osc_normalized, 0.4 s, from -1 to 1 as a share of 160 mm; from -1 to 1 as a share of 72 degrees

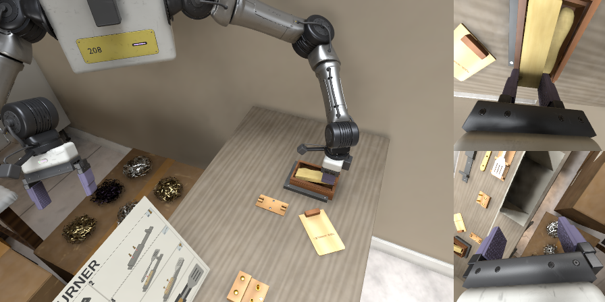R 470 -126 337, 48 12 -87, 3 -99 -12, 94. L 359 569 85, -1 -1 -100, -79 62 0, 37. Base. Camera 912 177 811, -71 8 -69, 18 98 -7

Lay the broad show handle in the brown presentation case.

[0.000, 0.000, 0.000, 0.000, 0.000, 0.000, -1.00, -0.010, -0.013, -0.148, 0.000, 0.000, 0.000, 1.00, 0.000, 0.000, 0.000]
